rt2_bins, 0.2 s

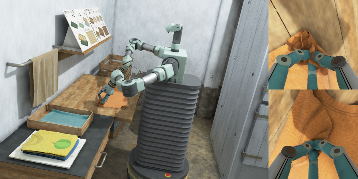R 502 -94 849, 44 4 -90, -88 -16 -44, 0, tips 0 -5 147, 5 4 148, -10 6 147. L 514 232 831, 46 0 -89, 88 16 45, 3, tips 0 5 147, 10 -7 146, -8 -7 147. Base. Camera 106 1920 1593, 9 -93 -35, -98 -14 11

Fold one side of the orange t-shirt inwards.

0 121 128 124 128 128 128 187 128 128 128 128 128 128 128 128 128 124 128 127 128 126 128 195 128 128 128 128 128 128 128 128 128 128 128 128
